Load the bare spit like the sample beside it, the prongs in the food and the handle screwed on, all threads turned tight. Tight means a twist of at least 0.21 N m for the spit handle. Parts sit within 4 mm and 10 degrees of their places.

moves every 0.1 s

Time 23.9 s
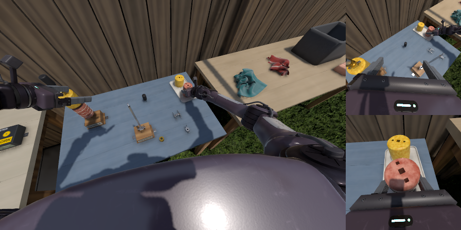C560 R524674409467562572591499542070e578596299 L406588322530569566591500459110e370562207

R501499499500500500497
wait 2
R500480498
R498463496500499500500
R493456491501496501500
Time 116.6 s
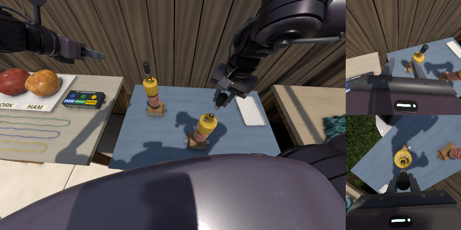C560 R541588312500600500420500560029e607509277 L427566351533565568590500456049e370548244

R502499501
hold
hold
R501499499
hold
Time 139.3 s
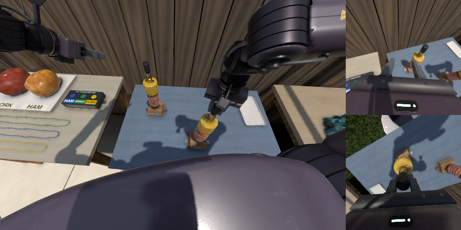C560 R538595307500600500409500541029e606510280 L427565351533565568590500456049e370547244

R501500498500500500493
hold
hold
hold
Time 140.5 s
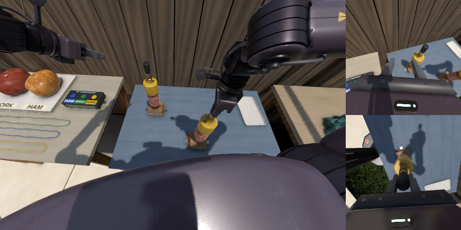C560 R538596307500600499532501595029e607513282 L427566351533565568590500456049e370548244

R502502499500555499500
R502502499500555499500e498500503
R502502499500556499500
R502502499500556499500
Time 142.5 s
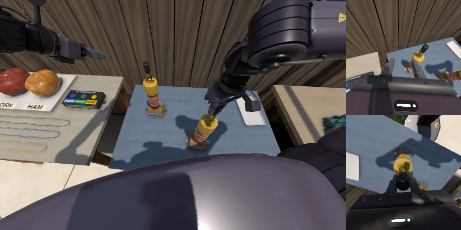C560 R538596307500600500407500462029e608516283 L427566351533565568590500456049e370548244

R502502499500490499500
R502501499500462499500e496495501
R501499499500451500500
R500498498500448500500
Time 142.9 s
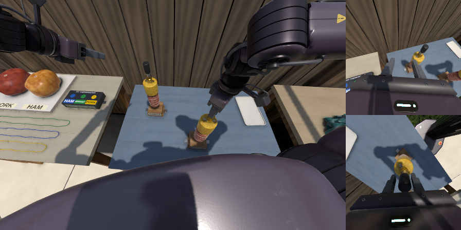C560 R538596306500600500441500420042e607515282 L427566351533565568590500456049e370548244

R500498498500448500500e497495499
R501498499500448500500
R501499499500448500500
R500500499500449500500e497496500
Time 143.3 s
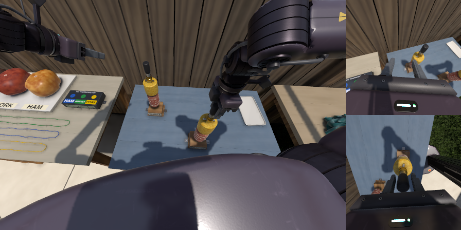C560 R538596306500600499516499401042e607514282 L427566351533565568590500456049e370548244

R500500499500449500500
R500499499500448500500
R501499499500448500500e498496500
R501500499500448500500
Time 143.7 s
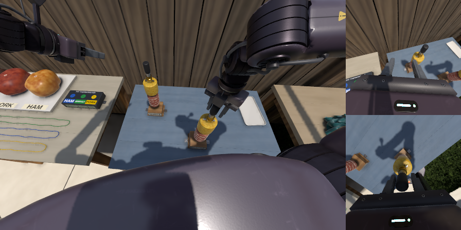C560 R538596306501600499581499442042e606512281 L427566351533565568590500456049e370548244

R501500499500448501500e498496498
R501500499500448501500
R500499499500448500500
R500499499500448500500e497496500
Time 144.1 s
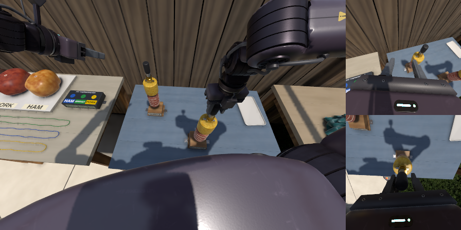C560 R538596307501600499598499518042e606511281 L427566351533565568590500456049e370548244

R500499499500449500500
R501500499500449500500
R501500499500448501500
R501500499500448501500
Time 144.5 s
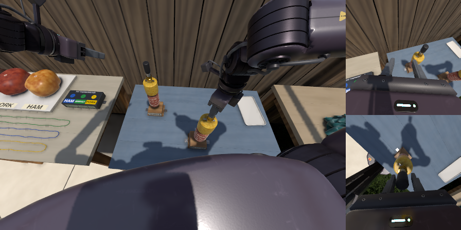C560 R538596307500600500557500582042e606511280 L427566351533565568590500456049e370548244

R501499499500448500500
R500499499500448500500
R500500499500448500500
R500500498500449500500
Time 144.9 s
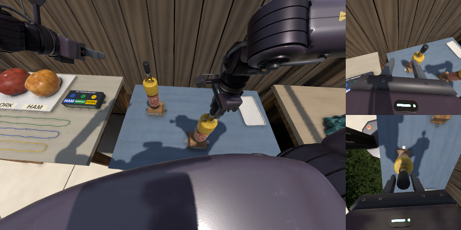C560 R538596307500600500481500598042e606511280 L427566351533565568590500456049e370548244

R501499498500449500500e498497500
R501499499500448500493
R501500499500448500500e497496499
R500500499499452500500
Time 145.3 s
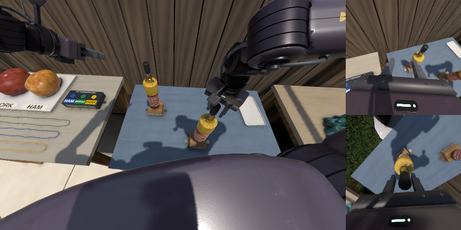C560 R538596307501600500417500556042e606510280 L427566351533565568590500456049e370547244

R500499499500470500500
R501499499500489500493
R501500499500498500493
R500500499500501500493
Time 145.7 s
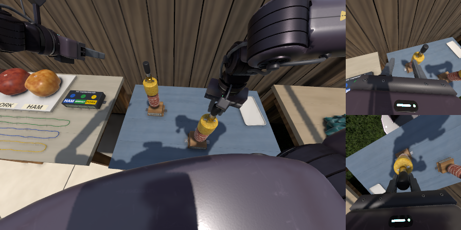C560 R538596307500600500408500540029e606510280 L427566351533565568590500456049e370548244

R501500498500501500493
hold
R501500499500500500493
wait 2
R501501499500523500500
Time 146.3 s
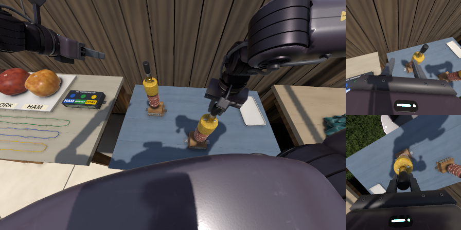C560 R538596307500600500409500541029e606510280 L427566351533565568590500456049e370548244

R501502499500546500500e498500503
R501502499500554500500
R501502499500555500500
R501502499500556500500e499502503
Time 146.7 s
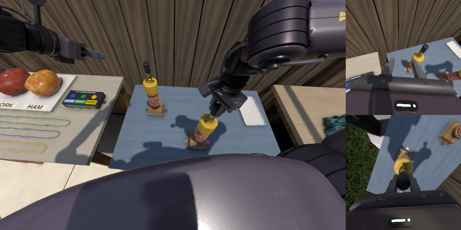C560 R538596307500600500461500592029e606511281 L427566351533565568590500456049e370548244

R501502499500556500500
R501502499500555499500
R501502499500555499500e499502504
R501502499501555499500
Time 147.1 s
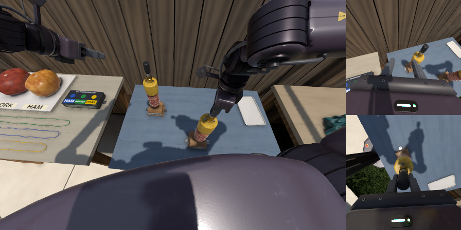C560 R538596307500600499542501591029e607512281 L427566351533565568590500456049e370548244

R502502499501555499500
R502502499500555499500e499501504
R502502499500555499500
R502502499500555499500e498500504
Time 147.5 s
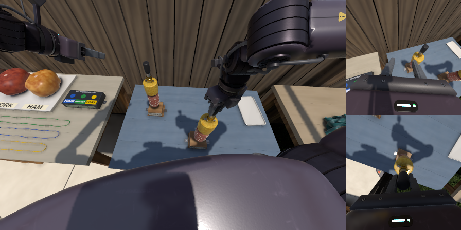C560 R538596307500600499595501530029e607514282 L427566351533565568590500456049e370548244

R502502499500555499500
R501502499500556499500
R501503499500555499500e497501504
R502503499500555499500
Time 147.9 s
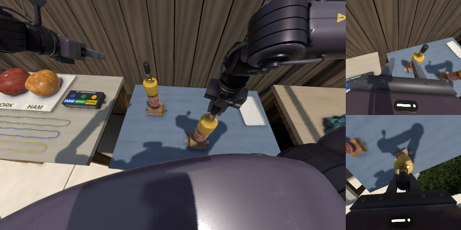C560 R538596307499600499586500450029e608515283 L427566351533565568590500456049e370548244

R502503499500555499500e497500503
R502503499500555499500
R502503499500555499500
R502503498500556499500e497500504
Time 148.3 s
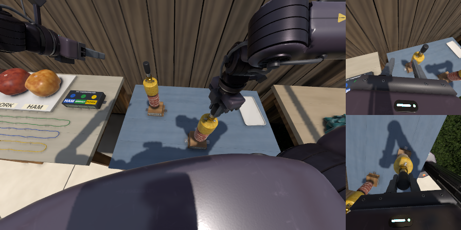C560 R538596307499600500521500402029e608516283 L427566351533565568590500456049e370548244

R502503498500556499500
R503503499500556499500
R503503499500556499500e498502504
R503503499499555499500
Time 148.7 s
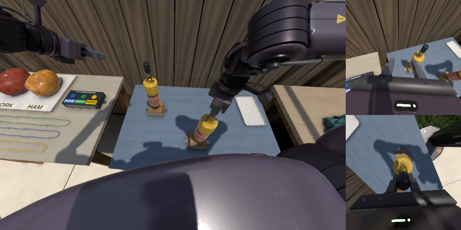C560 R538596307499600500441500419029e608517284 L427566351533565568590500456049e370548244

R503503498499552499513e497499503
R503503498500540499500e496494500
R502503498500522499500e496491498
R502502498499491499500
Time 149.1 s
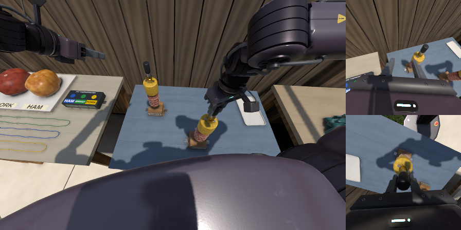C560 R538597307500600500407500464037e608515283 L427566351533565568590500456049e370548244

R502500499500463499500
R501498499500452500500e498495499
R501498499500450500500
R500498499500450500500
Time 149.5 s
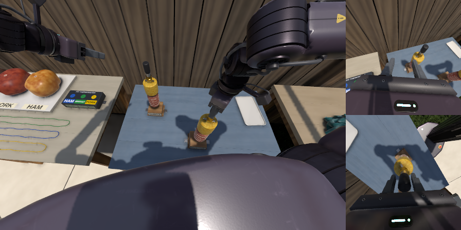C560 R538596306500600500447500415042e607514282 L427566351533565568590500456049e370548244

R500499499500450500500e498496499
R501499499500450500500
R501499499500450500500
R500499499500450500500
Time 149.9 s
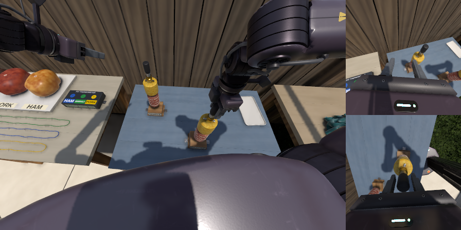C560 R538596307501600500521500402042e607513282 L427565351533565568590500456049e370547244

R500500499500450500500
R501500499500450500500
R501499499500450500500e499497499
R500499499500450500500
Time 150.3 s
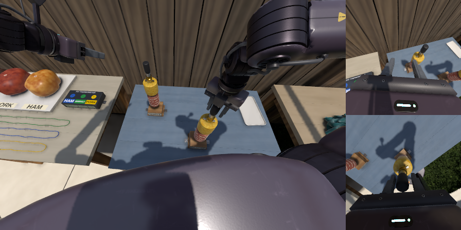C560 R538596307501600500583499444042e607513282 L427565351533565568590500456049e370547244

R500500498500450500500e498496500
R500500499500450500500
R501499499500450500500e498497499
R501500499499450500500
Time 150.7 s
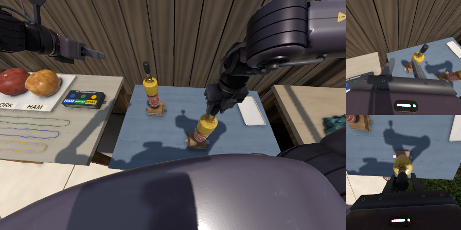C560 R538596307501600500599499517042e606512281 L427566351533565568590500456049e370548244

R501500499499449500493e498496500
R500499499500450501500
R500499499500453501500
R501500498500471500500e498497500
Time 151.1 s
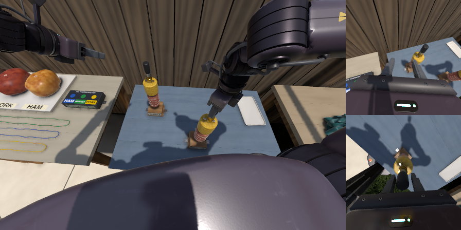C560 R538596307500600500560500580041e606511281 L427566351533565568590500456049e370548244

hold
R501499499500499500493
hold
R500499499500500500493
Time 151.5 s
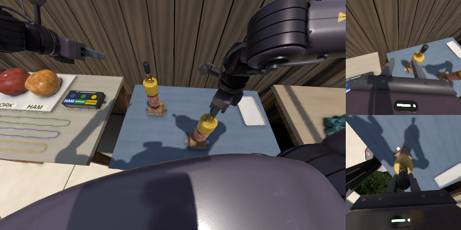C560 R538596306501600499553500585029e606511280 L427566351533565568590500456049e370548244

hold
R500499499500500500493
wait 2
R501501499501523500500
R501502499501546500500
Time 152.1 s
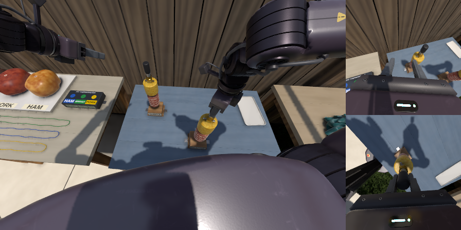C560 R538596306501600500564500577029e606511281 L427566351533565568590500456049e370548244

R501502500501554500500e500503503
R501502501501554500500
R502502501501554500500e500502502
R502502501501553500500
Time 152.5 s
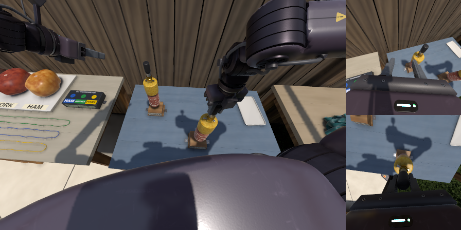C560 R538596307500600499600500507029e607512282 L427566351533565568590500456049e370548244

R502502500501550499500
R502502500501547499500e498501503
R503502500501546499500
R503502500501545499500
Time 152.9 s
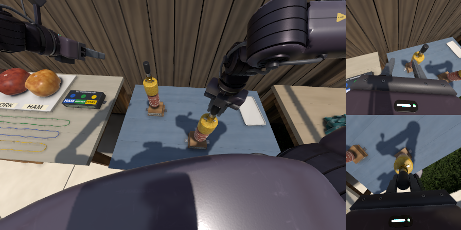C560 R538596307499600499579500439029e607514282 L427566351533565568590500456049e370548244

R503502499501544498500e497499503
R503502499501545498500
R503502499500545499500
R503502498500545499500e498499503
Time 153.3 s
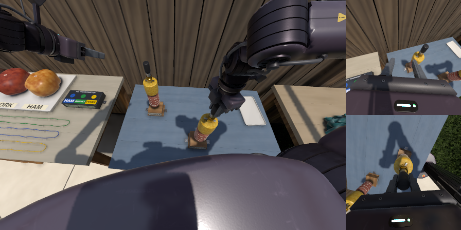C560 R538596307500600500526500403029e608515282 L427566351533565568590500456049e371548244

R503502498500546499500
R503502499499544499500
R502502499500534500500
R501502499500523500500
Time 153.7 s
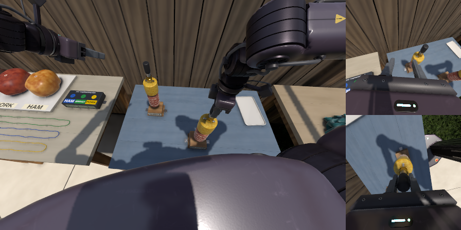C560 R538597307500600500467500406029e607515283 L427566351533565568590500456049e370548244

R501502499499518500500e498498501
R501502500500517500500
R501502500500517500500
R502502500500519500500
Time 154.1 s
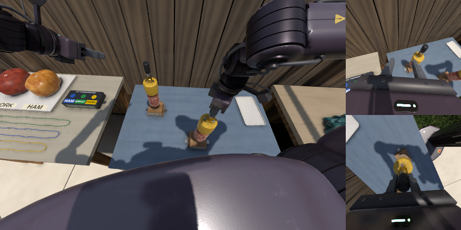C560 R538597307500600500446500416029e607515283 L427566351533565568590500456049e370548244

R502501500500529500500
R502500500500537500500
R502500500500526500500e498498500
R502500501500511500500
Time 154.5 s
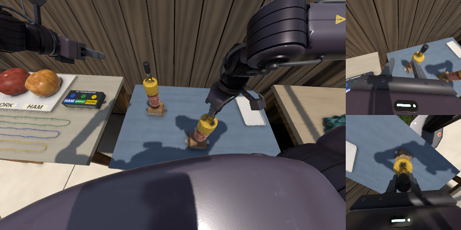C560 R538597306500600500418500443029e607516283 L427566351533565568590500456049e370548244

hold
hold
R501500500500500500500
hold
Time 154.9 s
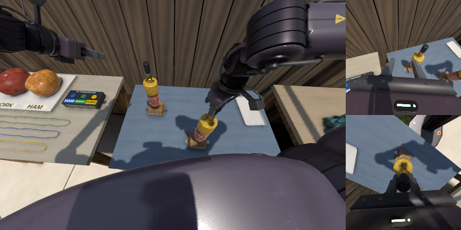C560 R538597307500600500417500444029e607515283 L427566351533565568590500456049e370548244

hold
hold
R501500499500501500523
R502500500500502500500
hold
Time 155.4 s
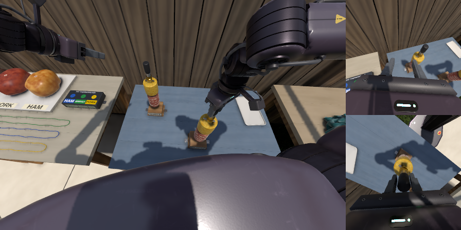C560 R538597307500600500417500445042e607515283 L427566351533565568590500456049e370548244

R502500500500502500500
hold
hold
R500499498
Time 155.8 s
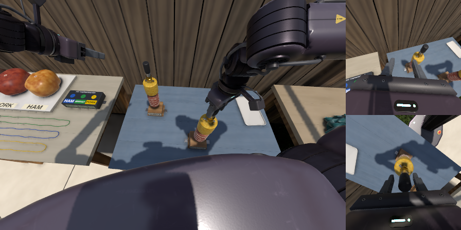C560 R538597307500600500416500446052e607515283 L427566351533565568590500456049e370548244

hold
hold
hold
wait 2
R500482499500500500507
